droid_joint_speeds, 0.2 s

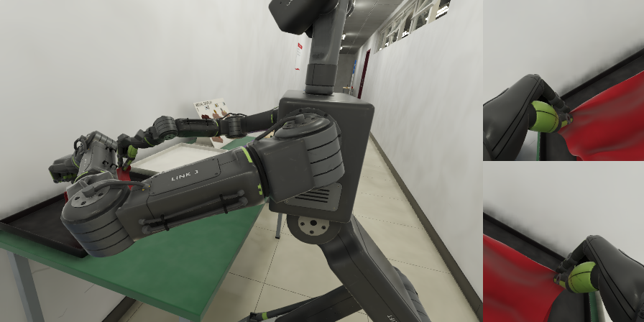R joints 67 34 -72 93 23 -65 73, 645 -132 893, 33 10 -94, 94 -12 32, 0, tips 16 38 126, 19 52 126, 6 45 63, -10 43 56, -22 41 51. L joints 70 25 -72 81 32 -53 58, 665 51 893, 28 -18 -94, -94 13 -31, 0, tips 15 -38 125, 17 -51 126, 6 -45 62, -10 -43 56, -22 -42 51. Torso joints 360. Base. Camera 71 618 1235, 18 -93 -33, -98 -21 6

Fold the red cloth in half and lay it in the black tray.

[-0.11, -0.12, -0.16, -0.44, -0.31, 0.45, 0.13, 1.00, 0.000, 0.000, 0.000, 0.000, 0.000, 0.000, 0.000, 0.000, 0.000, 0.000, 0.000, 0.000, 0.000, 0.000, 0.000, -0.16, -0.21, -0.04, -0.51, -0.28, 0.47, 0.01, 1.00, 0.000, 0.000, 0.000, 0.000, 0.000, 0.000, 0.000, 0.000, 0.000, 0.000, 0.000, 0.000, 0.000, 0.000, 0.000, 0.004, 0.000, 0.000, 0.00]
